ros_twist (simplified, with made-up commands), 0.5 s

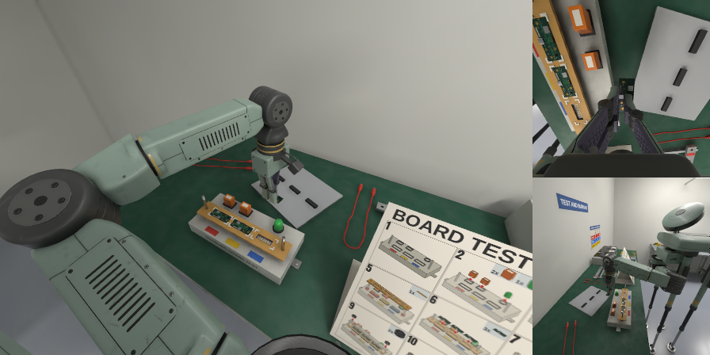R 617 179 114, -1 -4 -100, 96 -29 0, 6. Base. Head 23 41. Camera 234 33 533, 69 29 -66, 39 -92 0

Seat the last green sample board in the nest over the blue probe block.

twist: {linear: {x: -0.194, y: -0.044, z: 0.039}, angular: {x: -0.01, y: -0.01, z: 0.25}}
gripper: {position: 0.000}
cmd_vel: {linear: {x: 0.000, y: 0.000}, angular: {z: 0.000}}
head: {pan: 0.00, tilt: 0.00}
